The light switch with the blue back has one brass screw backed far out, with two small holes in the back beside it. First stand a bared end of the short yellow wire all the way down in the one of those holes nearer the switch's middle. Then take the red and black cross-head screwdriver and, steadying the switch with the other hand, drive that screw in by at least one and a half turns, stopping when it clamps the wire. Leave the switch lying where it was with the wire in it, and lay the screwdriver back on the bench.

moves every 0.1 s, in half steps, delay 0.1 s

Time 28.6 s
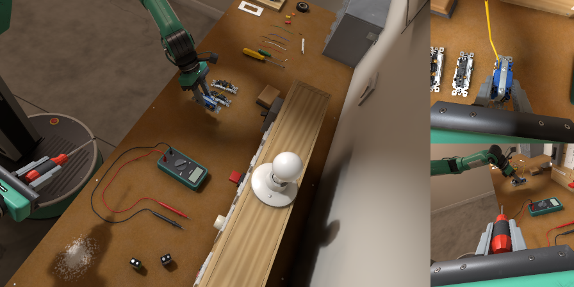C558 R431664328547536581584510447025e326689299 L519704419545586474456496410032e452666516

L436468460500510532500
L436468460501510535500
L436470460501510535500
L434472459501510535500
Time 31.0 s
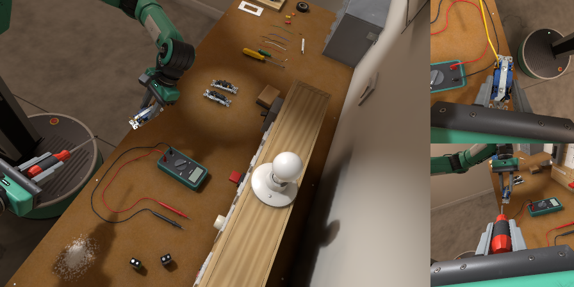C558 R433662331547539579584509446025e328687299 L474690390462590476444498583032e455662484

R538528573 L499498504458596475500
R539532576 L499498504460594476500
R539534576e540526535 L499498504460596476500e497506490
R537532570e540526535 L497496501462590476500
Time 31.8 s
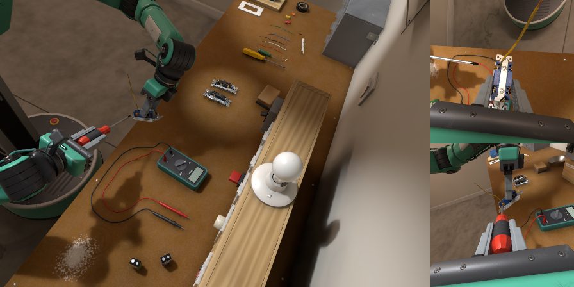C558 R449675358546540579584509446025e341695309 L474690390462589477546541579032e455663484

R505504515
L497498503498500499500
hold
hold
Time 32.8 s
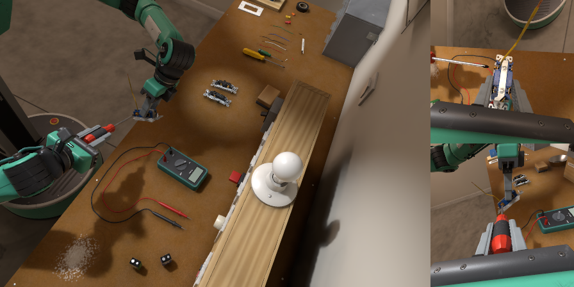C558 R451677360546540579584508447025e343697311 L474690390462589476546541579032e455664484

R497498503461464431500
R497498501460464428500 L499498502
R497498501460464428500e506506511
R497498503460462428500
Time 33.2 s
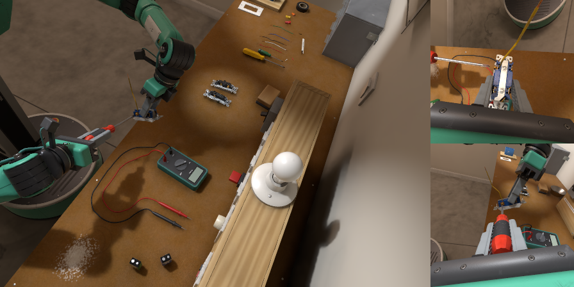C558 R450678360546541579586457472025e342697312 L474690390462589476546541579032e455664484

R497498503458462427500
R497498501458462427500
R497498501460462428500
R497498501462466433500
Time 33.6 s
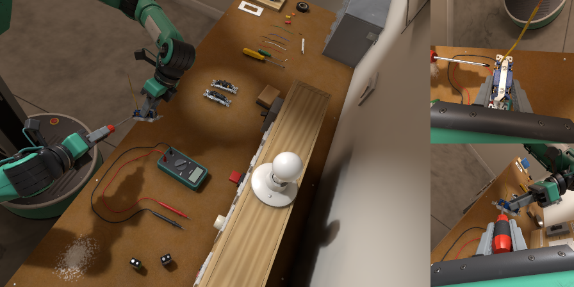C558 R450678360546541579553416513025e343698313 L474690390462589476546541579032e455663484

R497500501476478456500
R497498501491492484500
hold
hold
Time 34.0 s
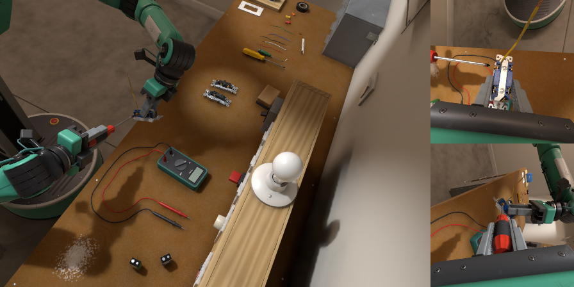C558 R450678360546541579520409535025e343699314 L474690390462589476546541579032e455663484

R502498505
R505498509
R505500510
R505502510
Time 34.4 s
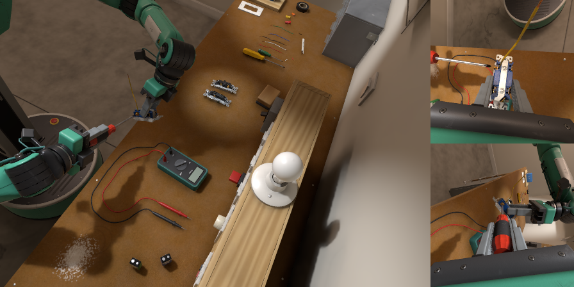C558 R451678361546541579521409535025e344699314 L474690390462589476546541579032e455663484

R505504510
R502502512503502503500e510506513
R503500510519518533500e509506510
R501498509539534565500e507502505
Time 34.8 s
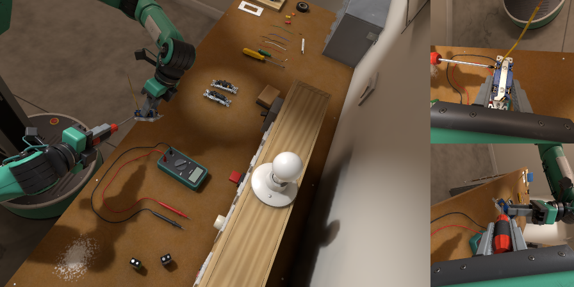C558 R452679362546541579522409535025e344699315 L474690390462590477547540579032e455663484

R500498506548542581500e504500501
R500498506551546584500
R500500506550546586500
R500498506550544586500
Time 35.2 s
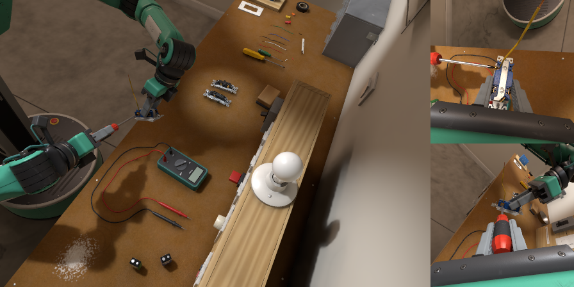C558 R452679362546541579571430495025e345699314 L474690390462590477547540579032e455663484

R500500506550544586500
R500500506551546584500e503502503
R500500506552546587500
R500498506550544586500
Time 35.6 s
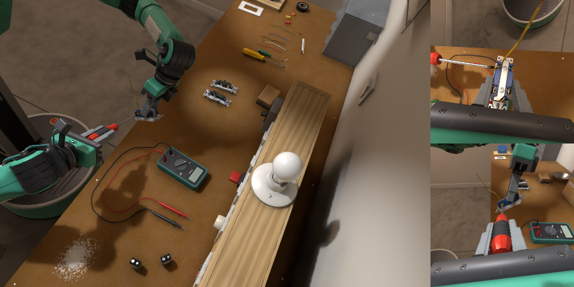C558 R452679362546541578588492453025e344698313 L474690390462590477547540579032e455663484

R500498506550544586500
R500500506551544584500
R500500506552546585500e503500503
R500498506550546586500
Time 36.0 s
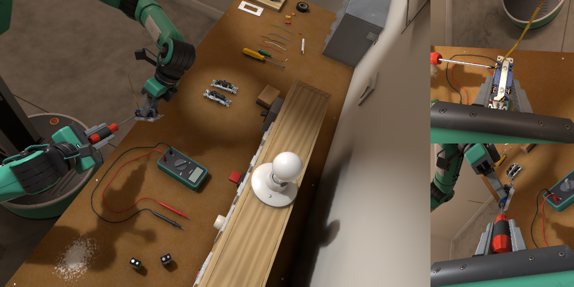C558 R452679362546541579552559438025e344697312 L474690390462590477547540579032e455663484

R499498508550544586500
R499498508551544584500
R500500506551544584500e504500501
R500498506551544584500
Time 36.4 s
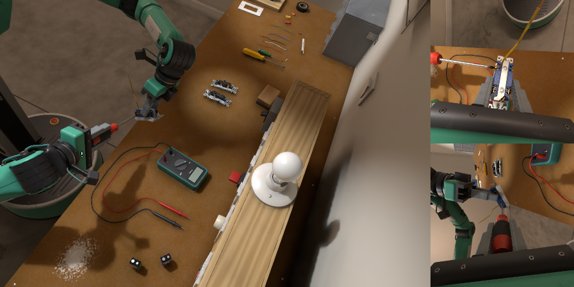C558 R452679362547541578477591466025e343695311 L474690390462590477547540579032e455663484

R500500506552544587500
R500498506552544587500
R499498508550544586500
R499498508550544586500e504498500
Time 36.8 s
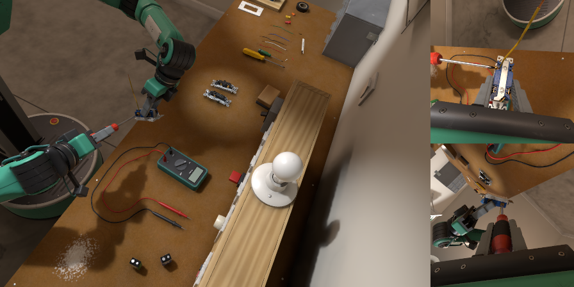C558 R452679362546541579428569507025e343694309 L474690390462590477547540579032e455663484

R499500508552546587500e504500501
R500500506548542579500e504498501
R500498506530526550500
R498498506512510520500
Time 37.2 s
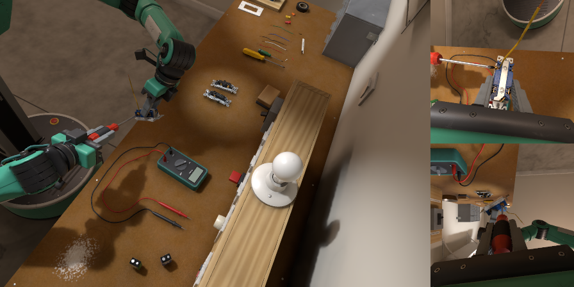C558 R452679362547541578413507548025e342693308 L474690390462590477547540579032e455663484

R493492495
R488488487
R490490487
R493494495
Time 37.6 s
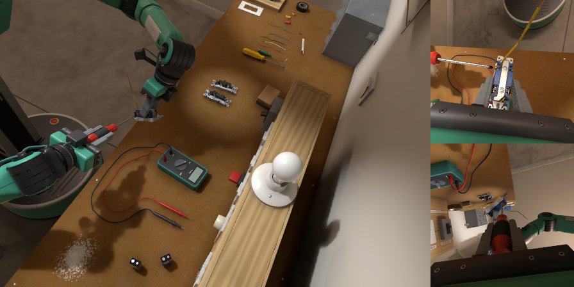C558 R451678361546541578415497552025e341692307 L474690390462589476546541579032e455663484

hold
hold
R499498502480482464500
R499498502461464429500
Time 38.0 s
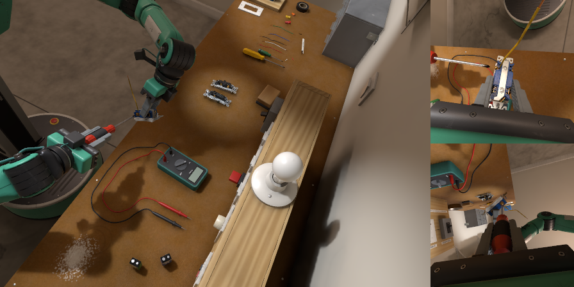C558 R451678360546541579415497552025e341692307 L474690390462589476546541579032e455663484

R497498501453456417500
R497498501451456416500
R499496502450456414500e509512514
R499496502452456414500
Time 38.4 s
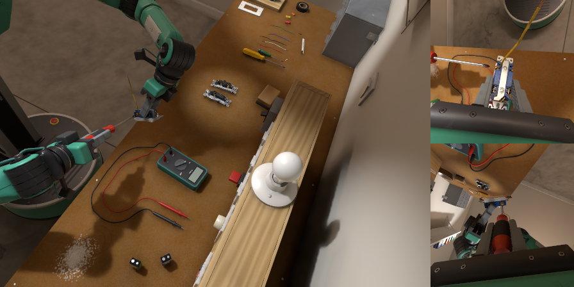C558 R451678360546541579419557518025e341693308 L474690390462589476546541579032e455663484

R497498503452456414500
R497498501452456414500
R499498502453456413500
R499496502452456414500
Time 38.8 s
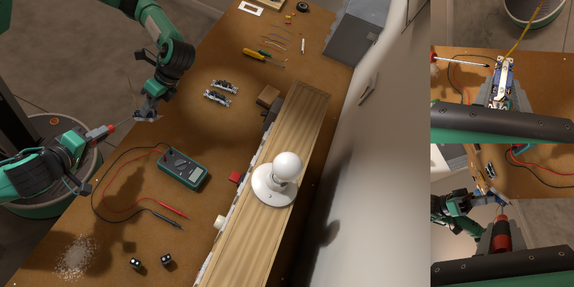C558 R451678360546541579470591471025e342695310 L474690390462589476546541579032e455663484

R497498503452458414500e508510512
R497496503450456414500
R497498501452456414500
R499496502452456414500
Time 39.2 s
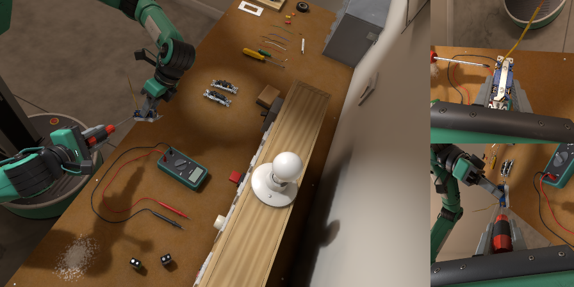C558 R451678360546541579538571441025e343697312 L474690390462589476546541579032e455664484

R497498501452456414500
R497498503452456414500e508506512
R497498503452456414500
R499498504452456414500
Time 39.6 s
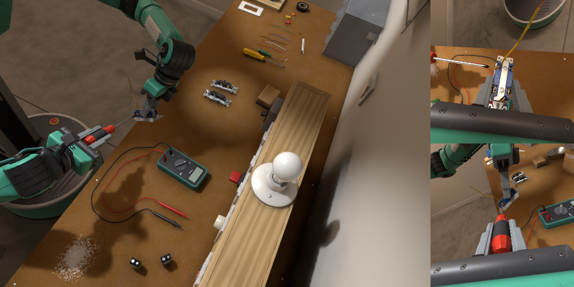C558 R451677360546541579584509446025e343698313 L474690390462589476546541579032e455663484

R497498501452456414500
R497498501450456414500
R497498501452456414500e507506509
R497498501452456414500
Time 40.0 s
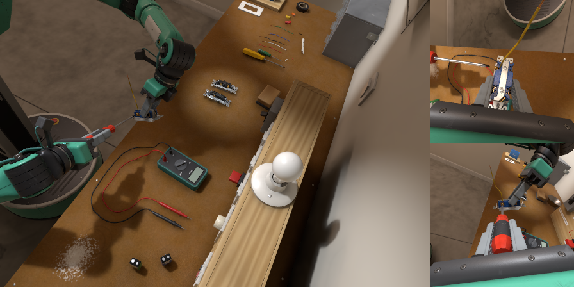C558 R451678360546541579579441484025e343699314 L474690390462589476546541579032e455663484

R499498502452456414500
R499496502454460420500
R497496501470474450500
R497498501488490480500
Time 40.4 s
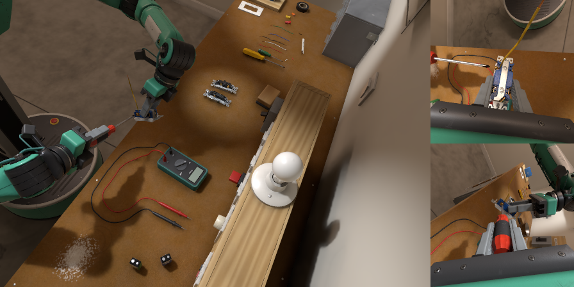C558 R451678360546540579529409529025e344699315 L474690390462589476546541579032e455663484

hold
hold
R500500506
R502502512
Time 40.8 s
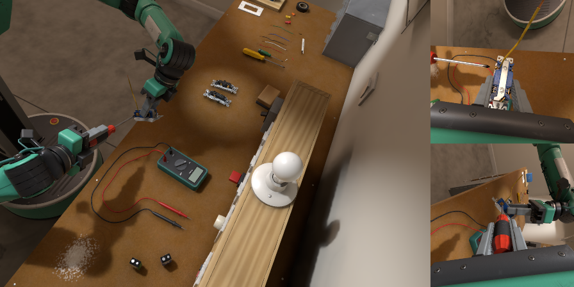C558 R451678360546541579520409535025e344699315 L474690390462589476546541579032e455663484

R504504512
R504502512
R503502510
R503502510502504505500
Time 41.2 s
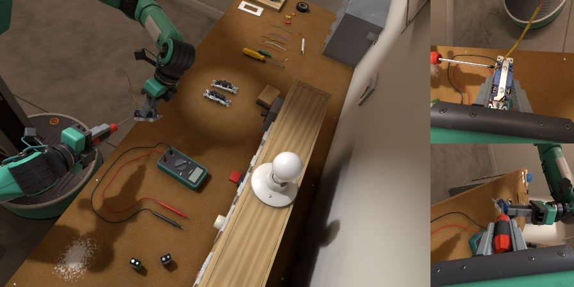C558 R452679362546541579520409535025e345700316 L474690390462589476546541579032e455663484

R501502509519518533500e507504509
R500500506538534567500e508502507
R500500506547542583500
R500500506550544586500
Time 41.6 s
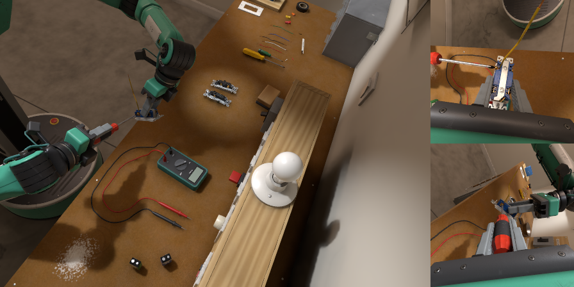C558 R452679362546541579545413519025e345700316 L474690390462590477547540579032e455663484

R500500506550544586500
R500498506550544586500e507500503
R500498506550544586500
R500500506550544586500
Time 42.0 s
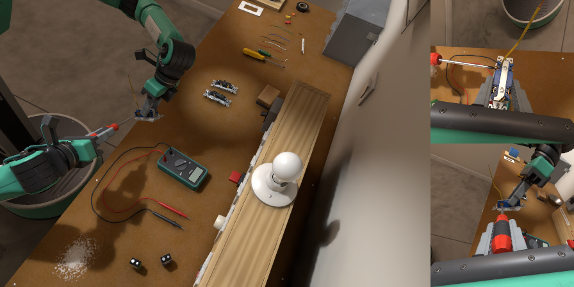C558 R452679362546541579586457471025e345700315 L474690390462590477547540579032e455663484

R500500506550544586500
R500500506552544587500
R500498506552544587500e507500505
R500498506551544584500
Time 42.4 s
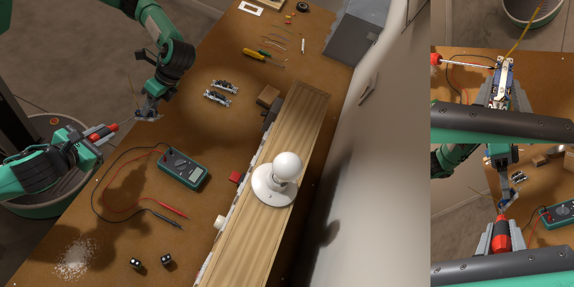C558 R453679362546541578571536439025e345699314 L474690390462590477547540579032e455663484

R500500506551544584500
R500500506550544586500
R500500506550544586500e506500502
R500500506552544587500
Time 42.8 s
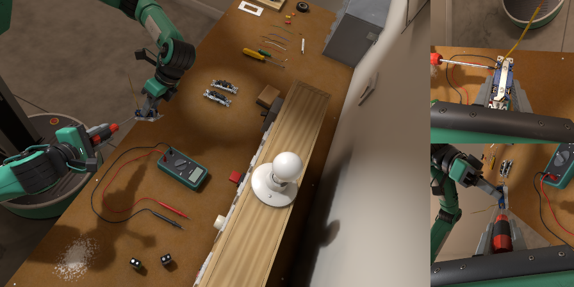C558 R453679362546541578521581445025e344698313 L474690390462590477547540579032e455663484

R500500506552544585500
R500498506551544584500
R497498507550546586500
R497498507550546586500e503500503
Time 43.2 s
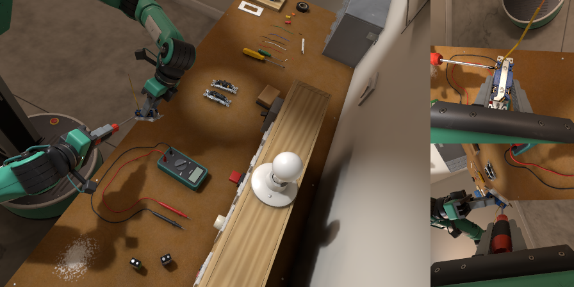C558 R453679362546541579453587482025e344697313 L474690390462590477547540579032e455663484

R500500506551544584500
R500500506551544584500
R500500506550544586500
R500498506548542581500
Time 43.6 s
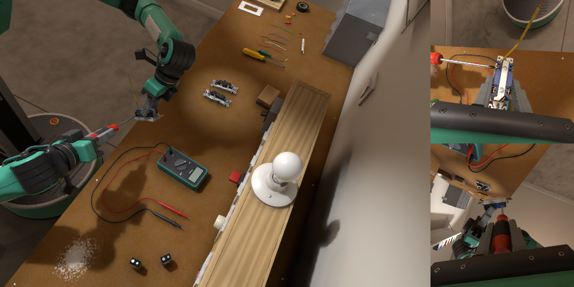C558 R452680362546541579414541529025e343697312 L474690390462590477547540579032e455663484

R500498506531528551500
R498498506
R493492495
R490488487
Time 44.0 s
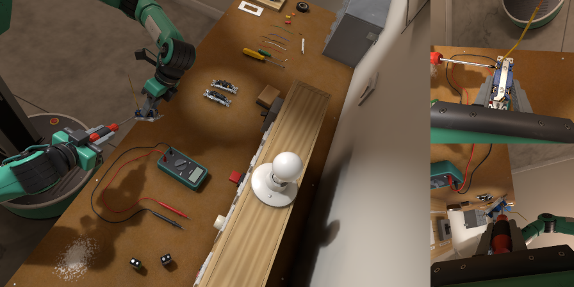C558 R452679362546541579414498552025e343695310 L474690390462590477547540579032e455663484

R490492487
hold
hold
hold
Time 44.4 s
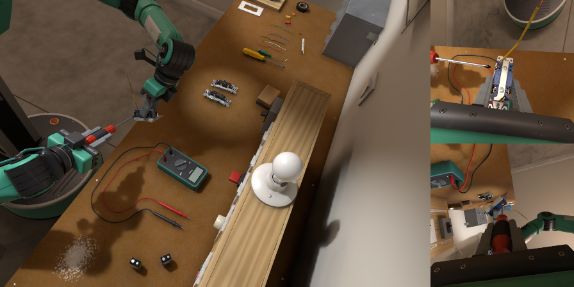C558 R451678360547540579415498552025e341695309 L474690390462589476546541579032e455663484

R499496502479482466500
R499496502461464431500e510508513
R497496501452456414500
R497498501452456414500
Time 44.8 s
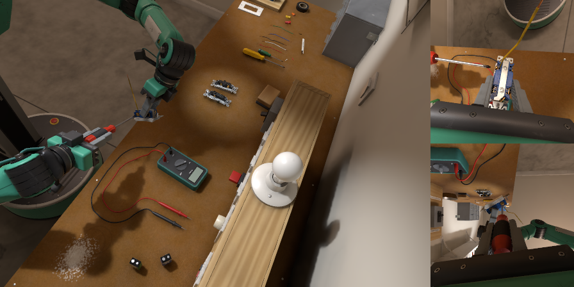C558 R451678360546541579411525539025e342695310 L474690390462589476546541579032e455663484

R499498502452458414500
R499498502452458414500
R497498501451458416500e508508512
R497496501449456416500
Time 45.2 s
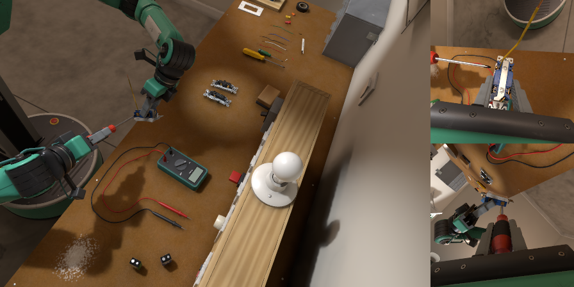C558 R451678360547540579447584488025e343697312 L474690390462589476546541579032e455663484

R499496504450456414500
R499496504453456413500
R497498501452456414500
R497498501452456414500e509506510
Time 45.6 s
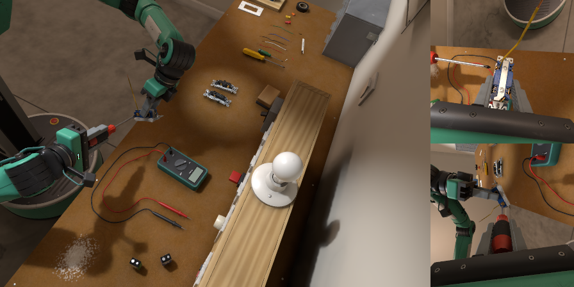C558 R451678360547540579513585449025e343698313 L474690390462589476546541579032e455663484

R497496501450456414500
R497498501452456414500
R497498501452456414500
R497498503452456414500
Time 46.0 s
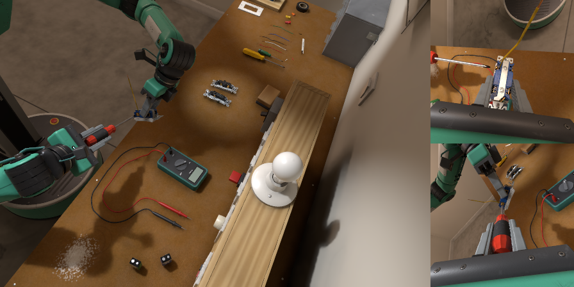C558 R451678360546540579566543439025e343699314 L474690390462589476546541579032e455663484

R499498504450456414500e509504510
R499498502450456414500
R497498501452456414500
R497496501452456414500
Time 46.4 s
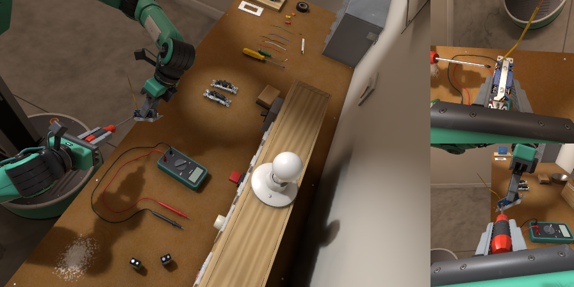C558 R451678360546541579588473462025e344700315 L474690390462589476546541579032e455663484

R497496501452456414500e508504507
R497498503450456414500
R497500503451456416500
R497498501454460421500
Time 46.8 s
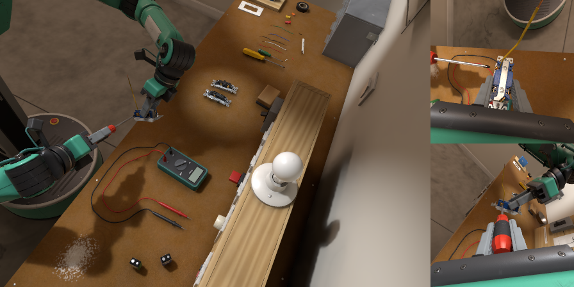C558 R451678360546540579558419508025e344701316 L474690390462589476546541579032e455664484

R497498501470474450500
R497498501488490480500
hold
hold
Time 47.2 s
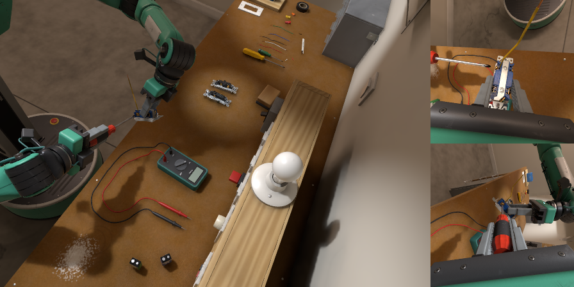C558 R451678360546541579521409535025e344700316 L474690390462589476546541579032e455663484

R502500505
R503500510
R504502512
R505502510
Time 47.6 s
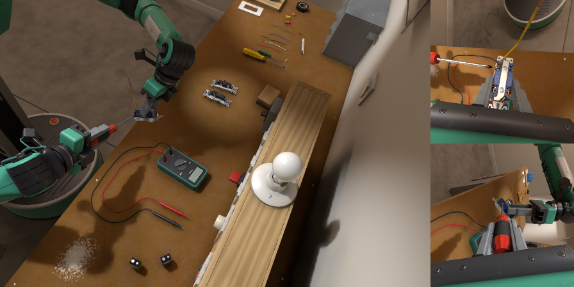C558 R451678361546541579521409535025e345700316 L474690390462589476546541579032e455663484

R503502510
R503502510503502503500
R503500510521518534500e508506512
R501500509538534567500e507504509
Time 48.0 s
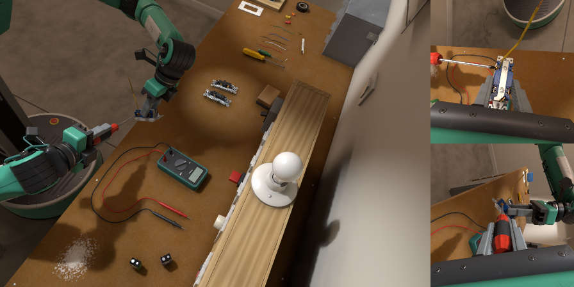C558 R452679362546541579525409533025e346701317 L474690390462590477547540579032e455663484

R500500506547544583500e504502506
R500500506550546586500
R500500506551544584500
R500500506551544584500
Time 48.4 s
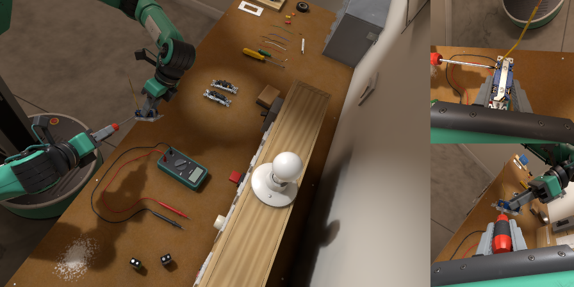C558 R452679362546541579571430495025e346701317 L474690390462590477547540579032e455663484

R500498506550544586500
R502498507550544586500e507500505
R502498507550544586500
R499500508550546586500
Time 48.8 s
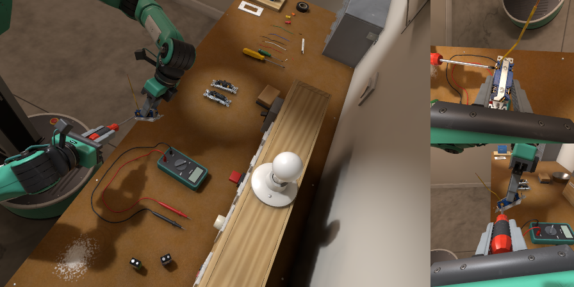C558 R453679362546541579586501449025e346700317 L474690390462590477547540579032e455663484

R499500508551546584500e503502503
R500500506551546584500e504504506
R500498506551544584500
R502498507550544586500
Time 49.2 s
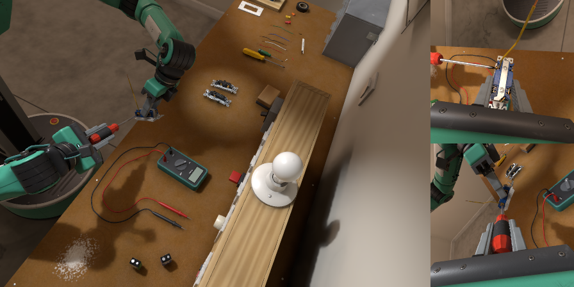C558 R453679362546541578552559438025e345700316 L474690390462590477547540579032e455663484

R500500506552544587500
R500500506551544584500e504502506
R500500506550546586500
R499498508550546586500
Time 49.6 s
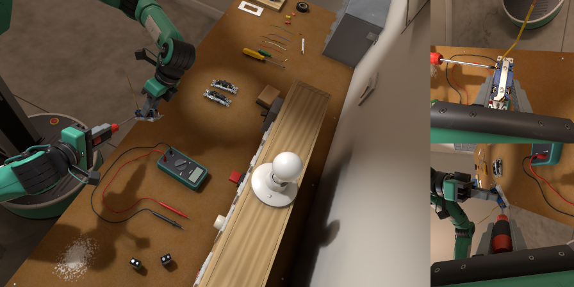C558 R453679362546541579486591461025e345700316 L474690390462590477547540579032e455663484

R500498506550546586500
R500500506550546586500e505502504
R500500506550544586500
R500500506551546584500
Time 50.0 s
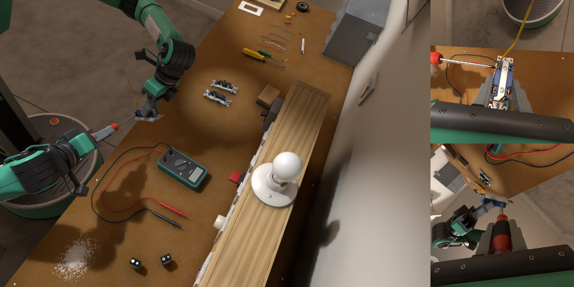C558 R452679362546542578427569506025e345699315 L474690390462590477547540579032e455663484

R500498506550546586500
R500498506548542581500
R500500506530526550500
R500500504513512520500
